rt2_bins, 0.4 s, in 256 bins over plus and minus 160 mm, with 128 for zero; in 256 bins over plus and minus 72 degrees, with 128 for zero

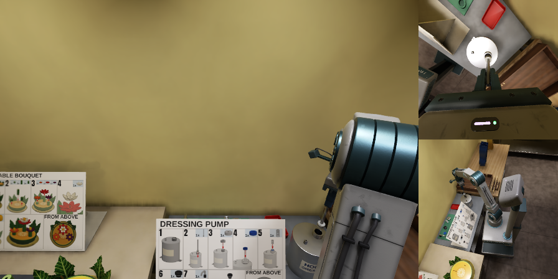R 454 -303 314, -1 0 -100, 64 -77 -1, 9. Base. Camera 14 140 814, 87 -9 -48, -11 -99 0

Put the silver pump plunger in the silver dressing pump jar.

0 128 129 114 127 129 128 255 128 128 128
